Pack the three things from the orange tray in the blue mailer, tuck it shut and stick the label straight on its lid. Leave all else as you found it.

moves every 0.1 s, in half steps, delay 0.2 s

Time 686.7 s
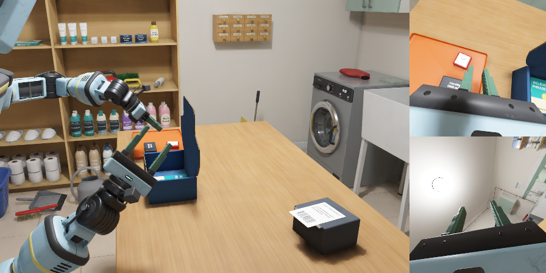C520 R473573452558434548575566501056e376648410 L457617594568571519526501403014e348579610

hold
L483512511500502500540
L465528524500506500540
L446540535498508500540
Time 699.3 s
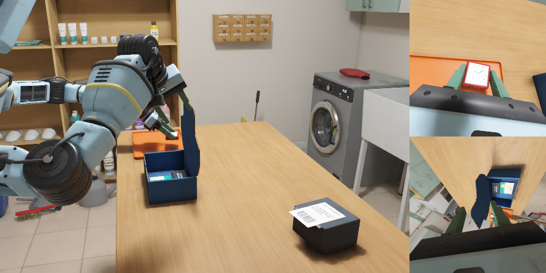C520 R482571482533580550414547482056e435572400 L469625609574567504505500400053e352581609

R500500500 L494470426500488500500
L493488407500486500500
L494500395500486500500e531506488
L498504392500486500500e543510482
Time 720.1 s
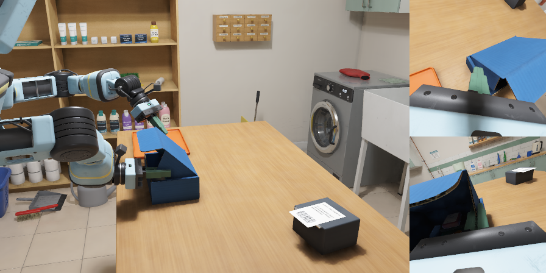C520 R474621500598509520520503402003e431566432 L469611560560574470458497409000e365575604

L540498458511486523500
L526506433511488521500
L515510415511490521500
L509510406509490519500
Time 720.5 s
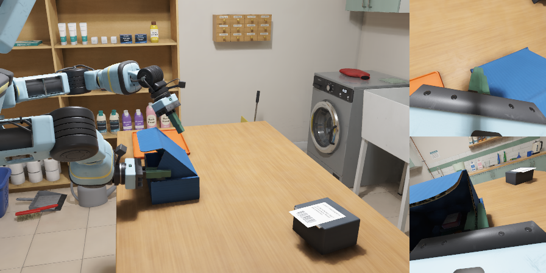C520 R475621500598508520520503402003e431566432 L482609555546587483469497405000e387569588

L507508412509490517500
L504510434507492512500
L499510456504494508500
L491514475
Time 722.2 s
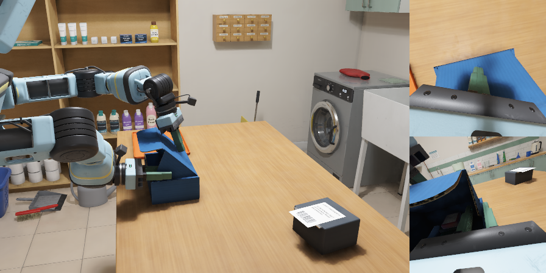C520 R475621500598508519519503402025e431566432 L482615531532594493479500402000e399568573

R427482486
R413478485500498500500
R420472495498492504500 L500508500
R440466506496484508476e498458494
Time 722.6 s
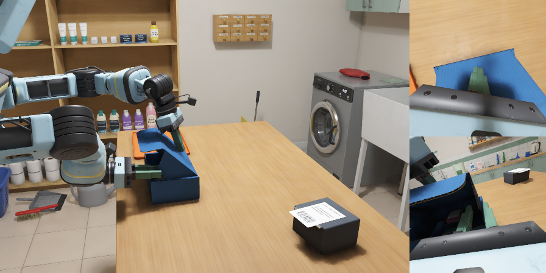C520 R465619498598509519519503402025e431565432 L482615531532594493479500402000e399568573

R459458518493478512500
R470454526491474514500
R476452531491470516500
R478454533491470516500
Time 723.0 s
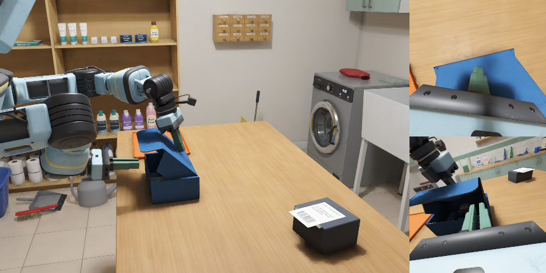C520 R451612499594514529530501404002e431557430 L482615531533594493480500402000e399568573

R484460537493472514500
R491468544493478512500
R505480554496486508500
R514492563
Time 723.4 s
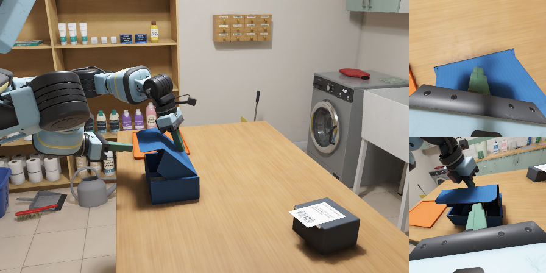C520 R446602506584527547549500413000e430545423 L482615531533594493480500402000e399568573

R517500557500498502500e494504536
R516500543e492502530
R511500523
hold
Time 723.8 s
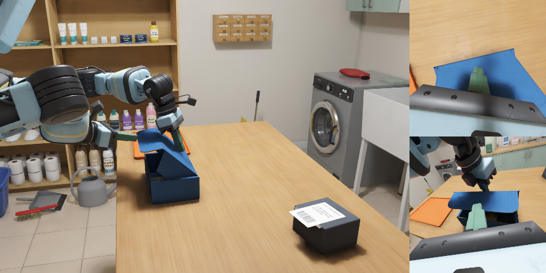C520 R448600518580531552554500416000e428544428 L482615531532594493480500402000e399568573

hold
R500500500
R502502500
R510510503
R520518503 L500508500
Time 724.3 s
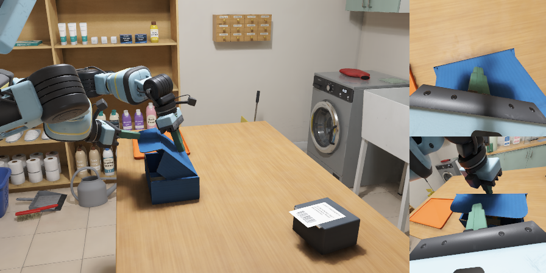C520 R449599521580531552555500416000e428544430 L482615531532594493480500402000e399569573

R516524505
R508526504
R508528506
R514528507
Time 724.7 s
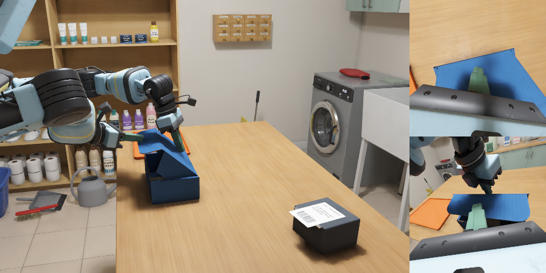C520 R452603522580531552554500416000e428548431 L482616531532594493480500402000e399569573

R518528509
R520526509
R520524507
R518526505 L500506500
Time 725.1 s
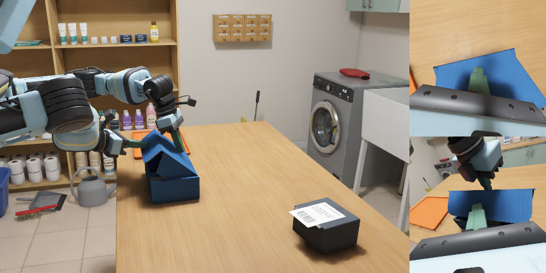C520 R454608523580531552554500416000e429551432 L482616531532594493480500402000e399569573

R514528503 L498506500
R510532501 L498508500
R504534500 L496510498
R498534498 L494512496
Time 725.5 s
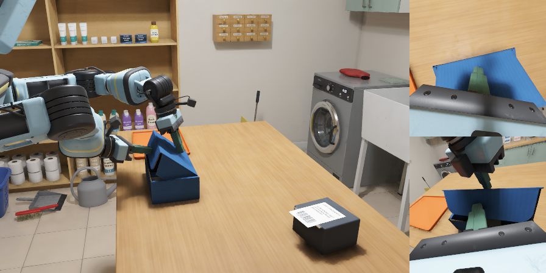C520 R457613524580531552555500416000e430555433 L482616531532594493480500402000e399569574

R494532498 L492512496e498498504
R494528498 L492512496
R494522498 L494512496
R492512496e498502506 L494512496
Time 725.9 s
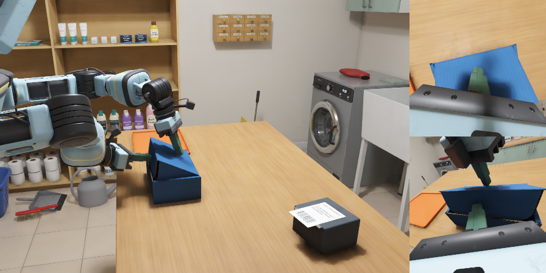C520 R456620524580530552555500416000e430560434 L481618531532594493480500402000e398569574

R479496487 L496512496
R463480474500500502540 L496512496
R462472462504502504540 L496516496
R473470454510506507540 L494520494
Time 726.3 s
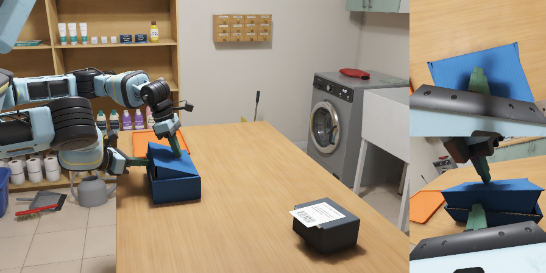C520 R454622522580531552555500416000e430561434 L480620531532594493480500402000e398570575

R491476449517514511535 L496520494
R509482448521518513500 L496520494
R517484445525518515500e511504447 L498518494
R519484443527518518500 L498518494
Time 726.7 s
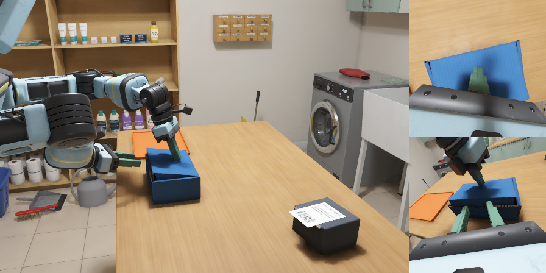C520 R448616512581531549548511413054e432558424 L479623530532594493480500402000e397571575

R519482443527520518500 L498514494
R517484443525520517500 L498512496
R517482443525520517500
R519484443527520518500 L498504498
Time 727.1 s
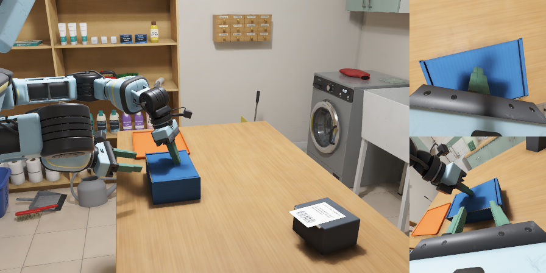C520 R451613501583533545535531412054e434559414 L479625529532594493480500402000e398572575

R519484443527520518500e500506436 L498484498
R521484443527520518500e496502438 L500464500500502500500
R527484449527518518500 L502458506498506496500
R535486456527516518500 L501468510494512492500
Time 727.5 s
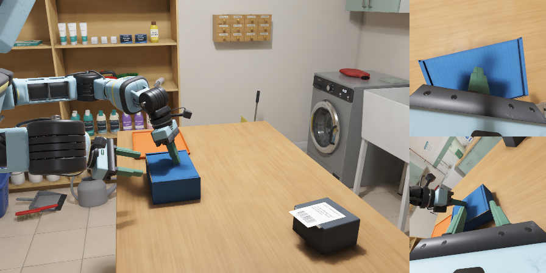C520 R455609489585536539517552416054e434561401 L478624529532595493479500402000e398572575

R548490463527516520500 L503482518491518487500
R564488472527514520500 L505484522489524483500
R577492480529512520500 L505486524487528481500
R587494489529510520500e492508469 L505484524487528479500
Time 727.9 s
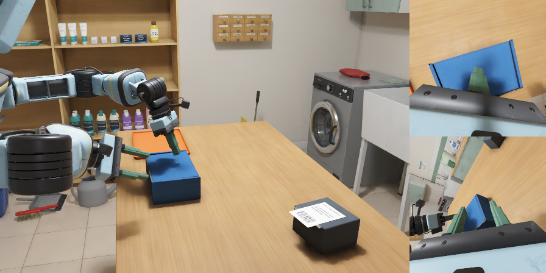C520 R463606479584540536498569427054e432563387 L479617531537592487471498404000e395570579

R598494498529510518500e497506488 L504484526487528479500
R604494504529508518500e500510498 L502484526487530479500
R606494508529506518500e502512506 L502482526487530479500
R606498508529506518500e505512516 L501486524487530479500
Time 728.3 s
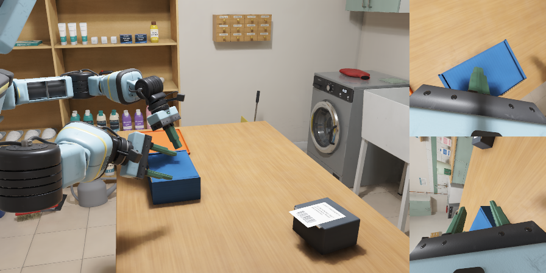C520 R481605476581544537481581445054e431565381 L479614536545584471451496413000e388574588

R604496508527506518500 L501484522485528481500
R596498508525506517500 L501488522487526483500
R576496506521504513500 L501486518491522483500
R552498505516502507500 L499490512493516488500
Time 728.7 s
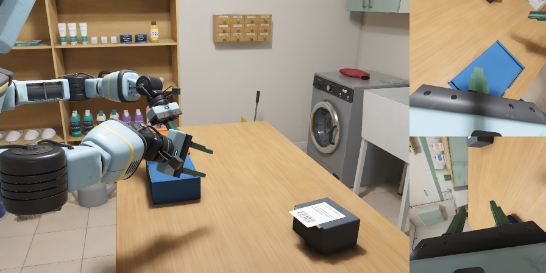C520 R504604478577547543467587464054e432567384 L480610542549574453433497426000e381578593

R526498502 L500496506
R508500502502500500500
R500500500
L500500500
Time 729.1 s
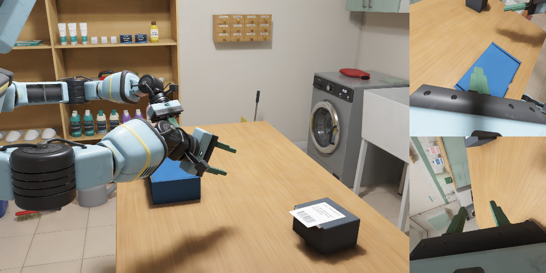C520 R516603478575546547461589475054e433568389 L480608545549567444425500434000e379581594

B501500499
B508497494
B522491485
B536485475
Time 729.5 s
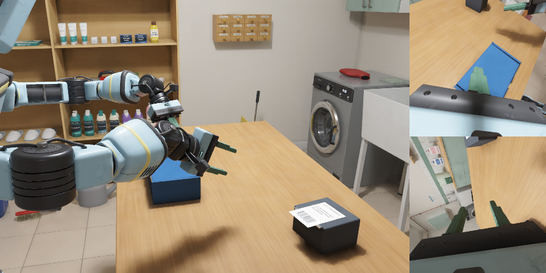C520 R517603478575546547461589476054e433568389 L480608544549567444425500434000e380581594

R512510497500500502500 B547481467
B551480464
R502500500 B549481466
B540484472
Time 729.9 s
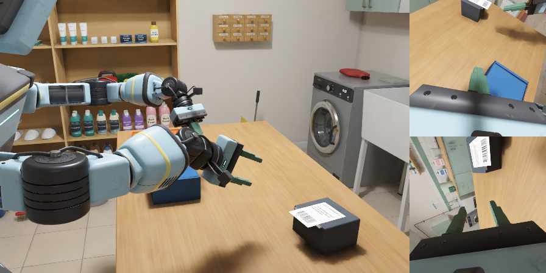C520 R534603459579547540458588479054e442568379 L503608528544567440420500440000e402581587

B527489481
B512495491
hold
hold
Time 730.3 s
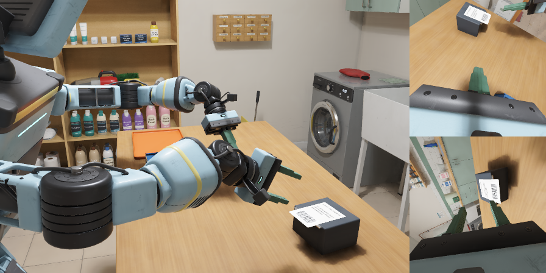C520 R551604440581547535457588482054e453568366 L525609511539567437415499447000e431581576

hold
hold
hold
hold
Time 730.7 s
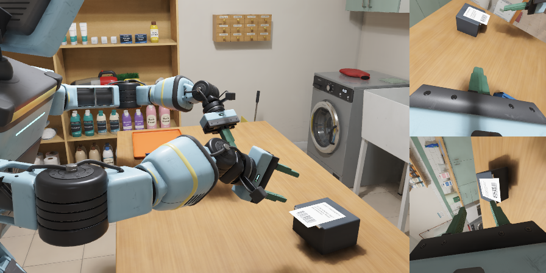C520 R549603441582547534457588482054e453568365 L523608512540567437416500447000e432581576

hold
hold
hold
R506524502
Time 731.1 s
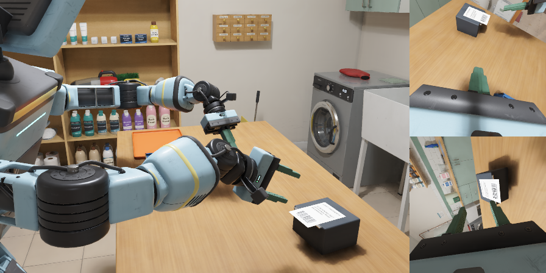C520 R549603441581547534457588482054e453568365 L523608512540567437415500447000e432581576

R512546505
R516566507
R522570507
R525562509
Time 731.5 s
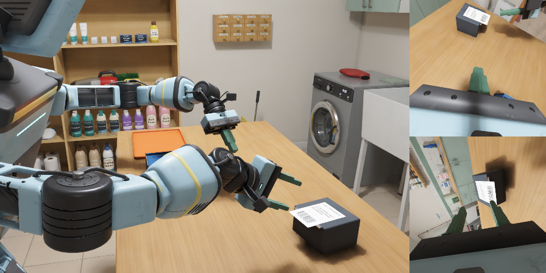C520 R551610441581547534457588482054e454571367 L523608512540567437415500447000e432581576

R527540512
R527526512
R525520511
R516510507
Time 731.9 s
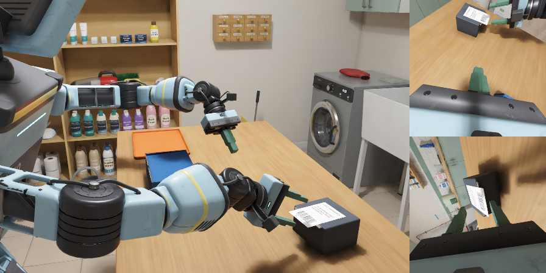C520 R557621443581547534457588482054e455579374 L523608512540567437415500447000e432581576

hold
hold
R500498500500500500460
R500500500500500500460
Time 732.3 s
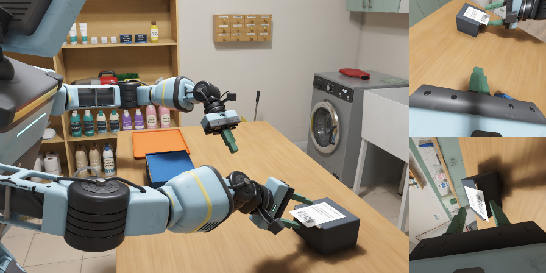C520 R559623445581547534457588482054e456580379 L523608512540567437415500447000e432581576

R500500500500500500460
R500500500500500500461
hold
hold
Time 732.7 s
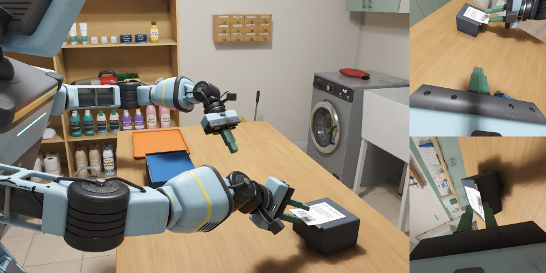C520 R559623445581547534457588482017e456580379 L523608512540567437415500447000e432581576

hold
hold
R492484496
R484466493
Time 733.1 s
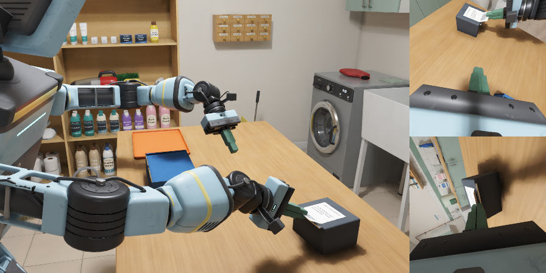C520 R559623445581547534457588482000e456580379 L523608512540567437415500447000e432581576

R482450491
R484444495
R482438501e499456482
R477440511500502502500
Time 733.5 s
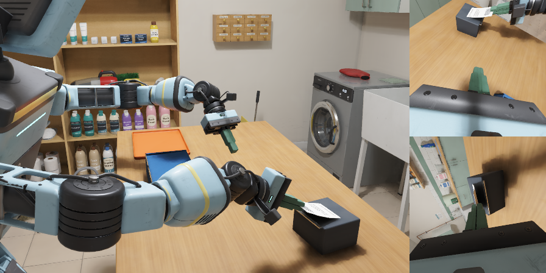C520 R557615443582547534457589482000e456577374 L523608512540567437415500447000e432581576

R462450528500506502500
R447468549500510500500
R438486565500512500500
R432496574500514500500
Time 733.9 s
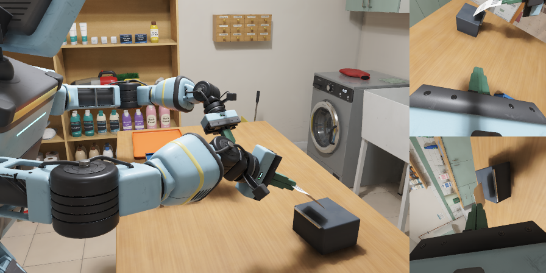C520 R550603447582547532456588483000e455569371 L523608512540567437415500447000e432581576

R429500576500514500500e511500547
R427498576500514500500e511498555
R427498576500514500500e510498565
R427500578500514500500
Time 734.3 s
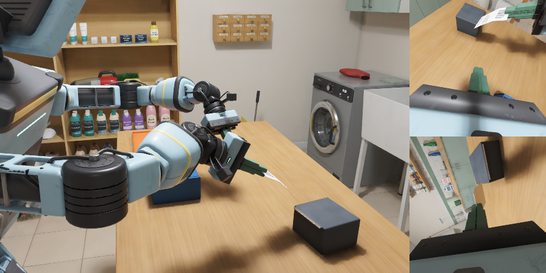C520 R535602463585547524455588487000e457569378 L523608512540567437415500447000e432581576

R429500576500514500500
R427500576500514500500
R430500574500514500500
R434500570500512500500e493498586
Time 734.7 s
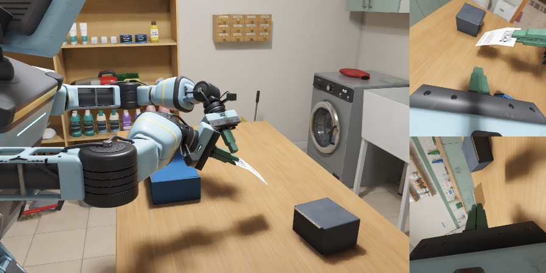C520 R517602481587547514454588493000e459570398 L523608512540567437415500447000e432581576

R449500555500510500500
R464500536
R483498517500504500500
hold
